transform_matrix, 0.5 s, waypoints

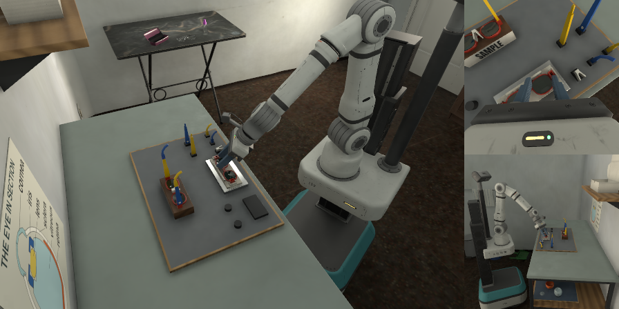R 444 -263 51, 34 -48 -81, -81 -59 1, 41. Base. Camera 987 247 741, -57 -48 -67, -65 76 0
matrix: 0.483 -0.806 0.344 0.444 -0.647 -0.592 -0.480 -0.263 0.590 0.010 -0.807 0.051; gripper: 0.041
base: 0.000 0.000 0.000

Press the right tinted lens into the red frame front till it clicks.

matrix: 0.482 -0.805 0.346 0.443 -0.646 -0.593 -0.481 -0.263 0.593 0.009 -0.805 0.053; gripper: 0.056
